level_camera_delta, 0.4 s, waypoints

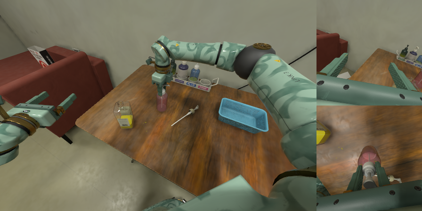R 20 392 452, 1 100 0, 50 0 87, 30. L -371 295 311, 8 13 99, 100 2 -8, 100. Base. Head -20 48. Camera 555, 0 74 67, 100 0 0

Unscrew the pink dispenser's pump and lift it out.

R496500490500497500494 L509506498500500500504 B500500500 E501500
